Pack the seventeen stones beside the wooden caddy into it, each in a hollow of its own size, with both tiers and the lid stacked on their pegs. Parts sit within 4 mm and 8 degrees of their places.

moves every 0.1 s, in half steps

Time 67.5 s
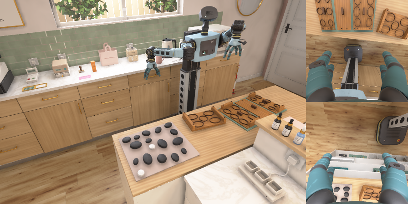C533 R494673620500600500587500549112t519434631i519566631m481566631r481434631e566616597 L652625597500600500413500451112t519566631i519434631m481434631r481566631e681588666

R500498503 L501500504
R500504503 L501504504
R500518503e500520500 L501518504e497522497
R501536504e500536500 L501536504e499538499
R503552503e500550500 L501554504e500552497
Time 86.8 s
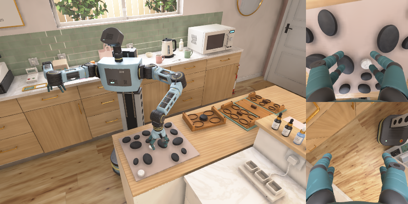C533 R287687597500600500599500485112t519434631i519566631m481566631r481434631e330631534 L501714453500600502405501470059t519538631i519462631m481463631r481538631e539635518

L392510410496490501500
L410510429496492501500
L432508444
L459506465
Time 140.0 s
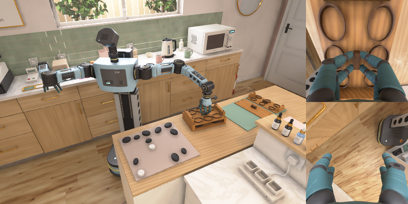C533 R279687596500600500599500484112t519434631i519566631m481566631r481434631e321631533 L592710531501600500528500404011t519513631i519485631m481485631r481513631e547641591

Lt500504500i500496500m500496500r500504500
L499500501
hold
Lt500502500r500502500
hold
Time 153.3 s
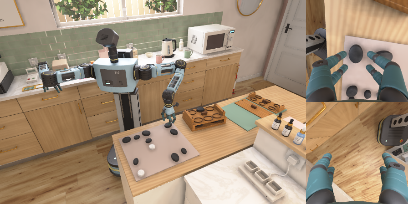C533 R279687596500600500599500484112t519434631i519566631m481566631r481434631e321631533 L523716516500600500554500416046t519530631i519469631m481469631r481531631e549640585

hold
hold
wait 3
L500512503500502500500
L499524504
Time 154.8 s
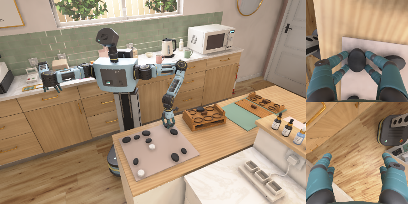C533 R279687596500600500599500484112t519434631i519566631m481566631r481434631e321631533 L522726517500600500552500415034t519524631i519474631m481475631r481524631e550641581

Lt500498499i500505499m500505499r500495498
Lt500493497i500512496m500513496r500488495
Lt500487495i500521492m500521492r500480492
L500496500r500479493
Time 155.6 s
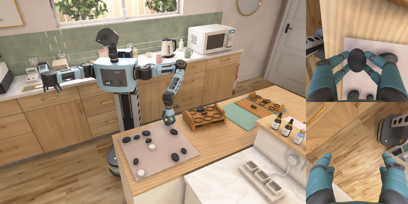C533 R279687596500600500599500484112t519434631i519566631m481566631r481434631e321631533 L524719517500600500551500414031t519523630i519476630m481477630r481523630e549640584

L564404529500510500500e472498582
L594406542500516500500
L619412553500518500500
L632422557500520500500e460494570
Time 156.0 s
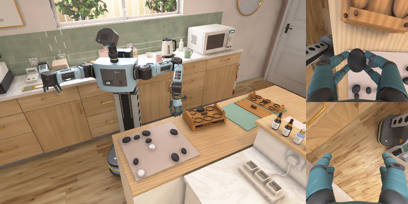C533 R279687596500600500599500484112t519434631i519566631m481566631r481434631e321631533 L539703524500600499544500410031t519523630i519476630m481477630r481523630e543639599

L640444560500522500500e465496558
L643470563500522500500e473500538
L632494557501520499500e483500526
L611512550501518499500e493502510
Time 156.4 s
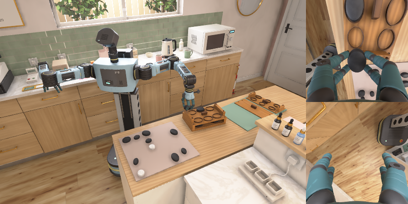C533 R279687596500600500599500484112t519434631i519566631m481566631r481434631e321631533 L562698534499600499532500405031t519523630i519476630m481477630r481523630e538639606

L575532535e500504500
L543546519e503506500
L518542510e503506497
L506526503500502497500e500506497
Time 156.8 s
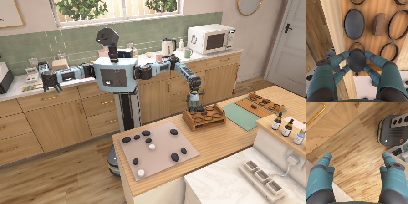C533 R279687596500600500599500484112t519434631i519566631m481566631r481434631e321631533 L570705538499600500529500404031t519523630i519476630m481477630r481523630e538640606

hold
hold
hold
L501500501
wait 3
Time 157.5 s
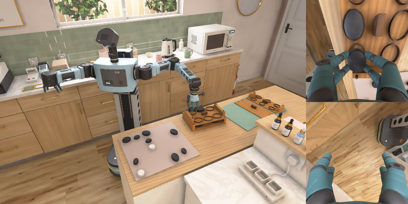C533 R279687596500600500599500484112t519434631i519566631m481566631r481434631e321631533 L570706538500600500528500404031t519523630i519476630m481477630r481523630e538640607

L499508501
L499518501500502500500
L499526501
L500526500
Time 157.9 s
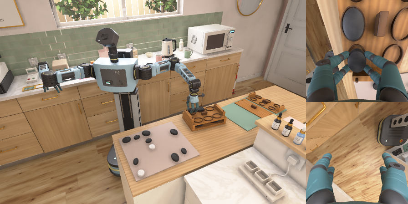C533 R279687596500600500599500484112t519434631i519566631m481566631r481434631e321631533 L570709538500600500527500404031t519523630i519476630m481477630r481523630e538640606

L500520503
L500512500
L499506501
Lt499491498i500515495m500516495r500485495
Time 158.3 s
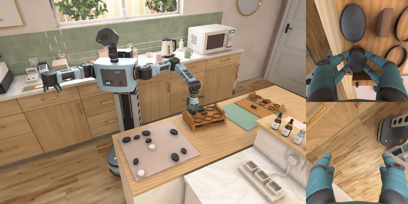C533 R279687596500600500599500484112t519434631i519566631m481566631r481434631e321631533 L570711538500600500527500404031t519523630i519476630m481477630r481523630e539641606

Lt500497500i500505499m500505499r500495499
Lt500501500i500499500m500499500r500501500
Lt500503500i500497500m500497500r500503500
Lt500503500i500496500m500496500r500503500
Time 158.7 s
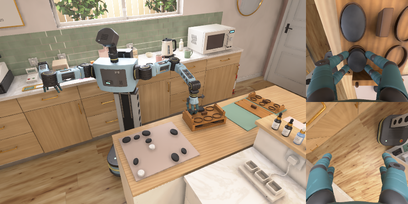C533 R279687596500600500599500484112t519434631i519566631m481566631r481434631e321631533 L570711538500600500527500404036t519526630i519474630m481474631r481526631e539641606

hold
hold
Lt500501500m500498500r500502500
Lt500502500i500499500r500502500
Lm500498500r500502500
hold
Lt500501501i500499501
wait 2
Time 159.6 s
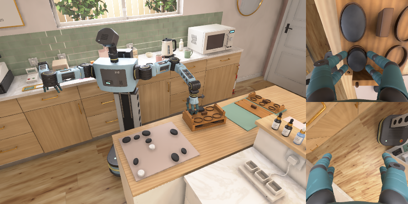C533 R279687596500600500599500484112t519434631i519566631m481566631r481434631e321631533 L570711538500600500527500404043t519530631i519470631m481470631r481529631e539641606

L501486501
L500468500t499501500i500499500m500499501r500502501
L494440497500502500500e497492506
Re500498500 L483424492e496490504
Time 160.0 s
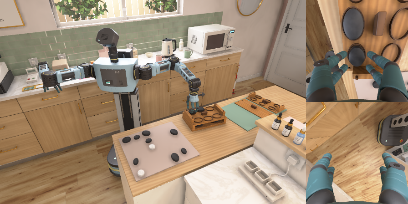C533 R279687596500600500599500484112t519434631i519566631m481566631r481434631e321631533 L569705537500600500527500404045t518530631i519470631m481469631r481531631e538640606

L456432476500506500500t500501500e500490500
L423454458501508501500e508492489
L391480440501512501500e518496476
L372498430501514501500e528500455
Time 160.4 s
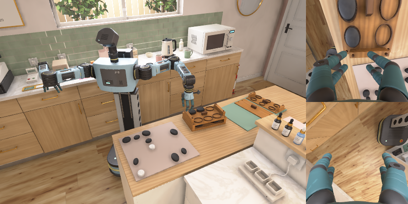C533 R279687596500600500599500484112t519434631i519566631m481566631r481434631e321631533 L556697530500600500522500402046t518531631i519469631m481469631r481531632e539638605

L362514423500516500500e536502437
L359528423499516501500e540504422
L357536423499516501500e545506403
L357542426500516503500e544506384
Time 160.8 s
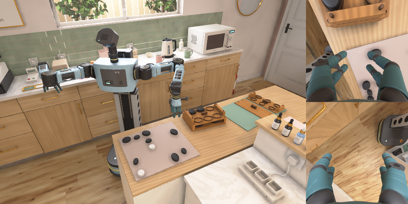C533 R279687596500600500599500484112t519434631i519566631m481566631r481434631e321631533 L533702516501600500513500401046t518531631i519469631m481469631r481531632e546639593

L355542428500516503500e539506364
L355544430500516503500e529506348
L352542436497516503500e512508343
L350542445497516503500e494512335
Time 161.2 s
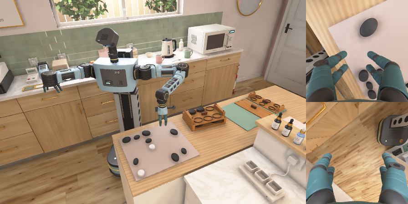C533 R279687596500600500599500484112t519434631i519566631m481566631r481434631e321631533 L509709504501600501504501400046t518531631i519469631m481469631r481531632e552640568

L351538457497516503500
L360536469499514501500
L382528480499512501500
L411522488499510501500
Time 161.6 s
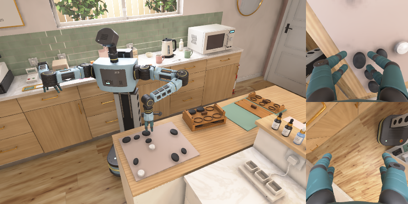C533 R278687596500600500599500484112t519434631i519566631m481566631r481434631e321631533 L486715498501600500496501400046t518531631i519469631m481469631r481531632e548643542

L445512493
L470508496
hold
hold
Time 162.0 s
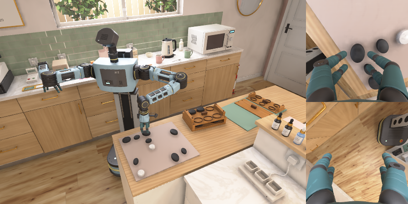C533 R278687596500600500599500484112t519434631i519566631m481566631r481434631e321631533 L481716497501600500494500400046t518531631i519469631m481469631r481531632e545644535

hold
hold
L500498503
hold
hold
L501500501
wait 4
L503500503
hold
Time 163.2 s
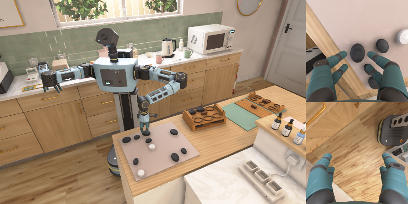C533 R278687596500600500599500484112t519434631i519566631m481566631r481434631e321631533 L481716497500600500494500400046t518531631i519469631m481469631r481531632e545644535

hold
hold
L503510500
L504522499
L504538499501502501500
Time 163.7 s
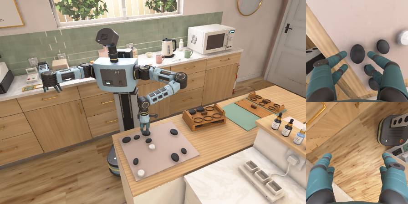C533 R278687596500600500599500484112t519434631i519566631m481566631r481434631e321631533 L481718497500600500494500400046t518531631i519469631m481469631r481531632e545644535

L506546500e496502490
L503540500e496500490
L501528501e494504492
L501514501
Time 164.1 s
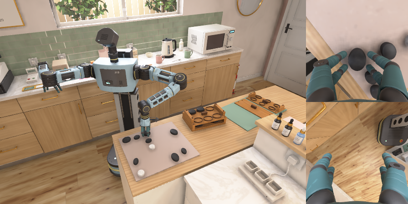C533 R278687596500600500599500484112t519434631i519566631m481566631r481434631e321631533 L482725496500600501493501400046t518531631i519469631m481469631r481531632e544645533

L501506501t500494500i500506500m500507500r500493500
Lt500498499i500503499m500503499r500497499
Lt500493499i500511498m500511498r500489498
L501498501t500495500i500505500m500506500r500494500
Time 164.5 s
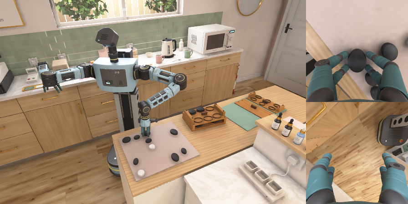C533 R278687596500600500599500484112t519434631i519566631m481566631r481434631e321631533 L482726496500600501493501400037t518527631i519474631m481474631r481526631e544645533

Li500504500m500501500r500499500
Lt500498500i500505499m500506499r500494499
L500496503t500492497i500514495m500515495r500485495
L500484503t500488496i500520493m500521493r500479493
L503466503
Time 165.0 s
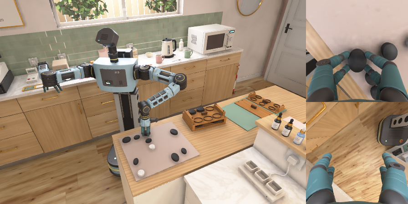C533 R278687596500600500599500484112t519434631i519566631m481566631r481434631e321631533 L482725496500600501493501400031t518524630i519477630m481477631r481524631e544645534

L516444504499498501500
L535428507499496501500
L572432512500492500500t500488496i500520493m500521492r500478492
L609444520500488500500t500487496i500521493m500522492r500477492
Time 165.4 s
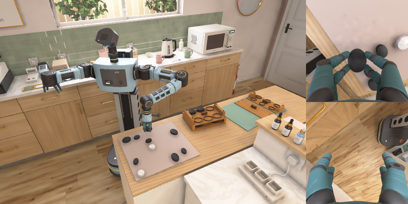C533 R278687596500600500599500484112t519434631i519566631m481566631r481434631e321631533 L487714497499600500495500400031t519524630i519477630m481477631r481524631e548642542

L640456526501486499500
L657460529501484499500i500521492e524488644
L663462528501482499500e510494639
L666462528501482499500e498498624
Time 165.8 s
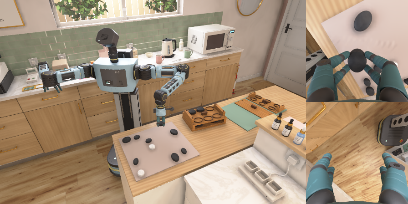C533 R279687596500600500599500484112t519434631i519566631m481566631r481434631e321631533 L512707502499600500504500400030t519523630i519477630m481477631r481524631e552640566

L666460528500482497500e491500606
L666460528500482497500e487502588
L666462531501482499500e488500569
L667466533501482499500e489500548
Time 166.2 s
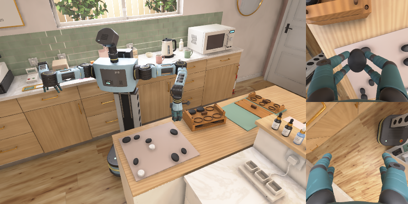C533 R279687596500600500599500484112t519434631i519566631m481566631r481434631e321631533 L540701507499600500514500401030t519523630i519477630m481477631r481524631e550640582

L666476531501482499500e492500531
L663488528500482497500e496500513
L646500526500484497500
L620514523500488497500
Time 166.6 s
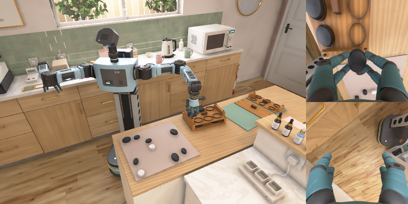C533 R279687596500600500599500484112t519434631i519566631m481566631r481434631e321631533 L567698512498600500524500403030t519523630i519477630m481477631r481524631e549640586

L581532518500492497500
L545544511
L520540506
L507526501e500508497
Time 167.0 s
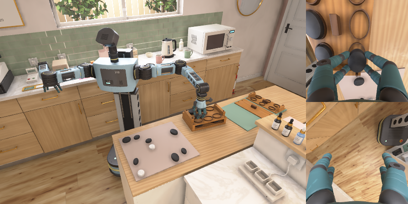C533 R279687596500600500599500484112t519434631i519566631m481566631r481434631e321631533 L577704514499600500528501404030t519523630i519477630m481477631r481524631e549640584

hold
hold
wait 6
L497498503
hold
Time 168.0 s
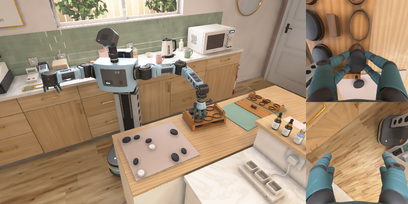C533 R279687596500600500599500484112t519434631i519566631m481566631r481434631e321631533 L577706514500600500528500404030t519523630i519477630m481477631r481524631e549641584

hold
hold
L497506503
L497516503
L497522503
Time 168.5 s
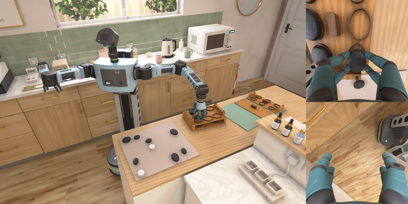C533 R279687596500600500599500484112t519434631i519566631m481566631r481434631e321631533 L577707514500600500528500404030t519523630i519477630m481477631r481524631e549641584

L497522503
L497518503
L499512501
hold
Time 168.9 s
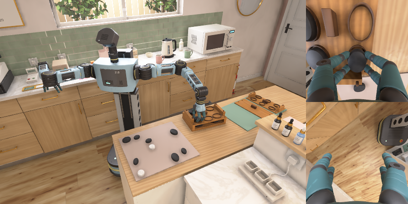C533 R279687596500600500599500484112t519434631i519566631m481566631r481434631e321631533 L577711514500600500528500404030t519523630i519477630m481477631r481524631e549641584

Lt500491497i501516494m501517494r501483494
Lt500497500i500506499m500506499r500494499
Lt500501500i500499500m500499500r500501500
Lt500503500i500497500m500497500r500503500
